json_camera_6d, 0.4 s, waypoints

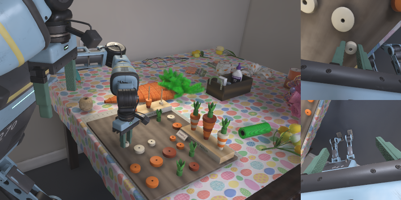R -186 -6 535, -5 89 46, -12 45 -88, 110. L -101 177 1075, -5 89 46, -58 34 -74, 26. Base. Camera 704, 5 -89 -46
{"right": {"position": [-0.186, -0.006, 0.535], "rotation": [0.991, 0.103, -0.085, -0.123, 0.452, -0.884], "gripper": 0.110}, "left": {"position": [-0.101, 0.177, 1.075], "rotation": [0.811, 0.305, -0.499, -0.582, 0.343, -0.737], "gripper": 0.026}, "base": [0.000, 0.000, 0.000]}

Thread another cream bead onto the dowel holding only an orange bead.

{"right": {"position": [-0.186, -0.006, 0.535], "rotation": [0.991, 0.103, -0.085, -0.123, 0.451, -0.884], "gripper": 0.110}, "left": {"position": [-0.080, 0.100, 1.127], "rotation": [0.812, 0.305, -0.497, -0.581, 0.344, -0.738], "gripper": 0.017}, "base": [0.000, 0.000, 0.000]}
